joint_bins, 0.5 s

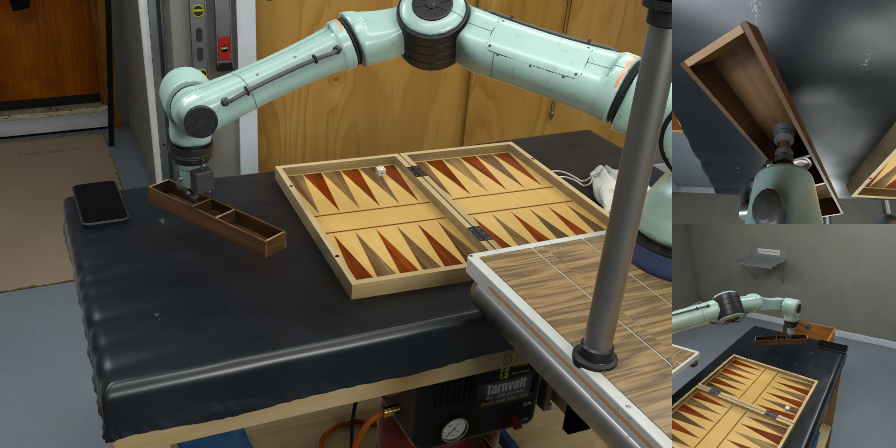R joints -37 75 55 61 -58 69 70, 683 554 59, 0 0 -100, 30 -95 0, 0. Camera -505 781 670, 82 -33 -46, -36 -93 3

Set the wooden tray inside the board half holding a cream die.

160 102 119 191 132 101 170 0
